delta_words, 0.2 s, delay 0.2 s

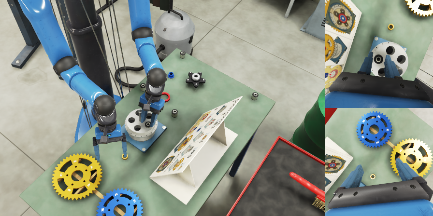R -185 1143 586, 4 91 -42, -98 -4 -19, 94. L -46 1168 759, -17 93 -32, -89 0 46, 35. Base. Camera 2179, 1 82 58, 100 -1 0

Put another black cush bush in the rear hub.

R right 28 down 2 away 20 ccw 5 close 40 L right 51 up 23 away 31 tipnear 1 ccw 8 open 15 B500500500
